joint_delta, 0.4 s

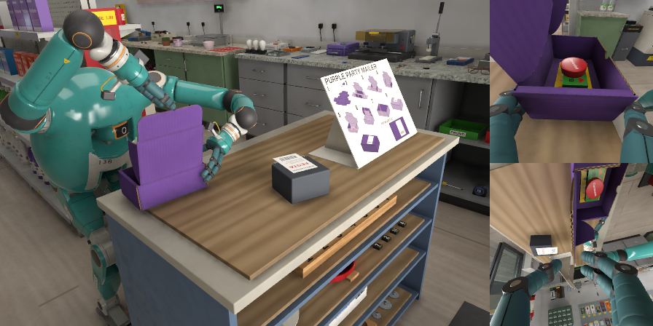R joints 127 52 -39 50 108 -102 -124, 638 -110 298, 4 67 -74, -97 21 14, 27, tips 0 -23 145, 12 22 147, -12 21 146. L joints 93 58 -52 86 132 -64 22, 548 21 53, -18 -86 -48, -98 21 0, 126, tips 0 82 142, 12 -77 144, -12 -72 146. Torso joints 314. Base. Camera 1350 -627 513, -62 68 -41, 75 66 -5

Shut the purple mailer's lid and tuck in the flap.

R500500500499500500500501t500500500i500500500m500500500 L500500500500500499500492t500459510i500529509m500526507 B500500500
